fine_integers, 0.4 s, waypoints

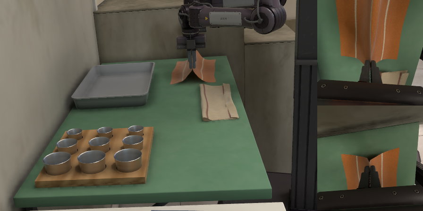R 393 -234 73, 0 1 -100, -98 -19 0, 2. L 335 62 74, 0 0 -100, -98 -20 0, 2. Base. Camera -81 1691 556, 31 -88 -36, -95 -30 -8
39298,-23357,7349,-24165,19995,41,195,33472,6158,7424,24314,-19872,-42,237,0,0,0

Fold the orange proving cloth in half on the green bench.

38328,-23200,9810,-24171,20002,57,0,32494,6328,9888,24312,-19879,-71,568,-12,11,-1
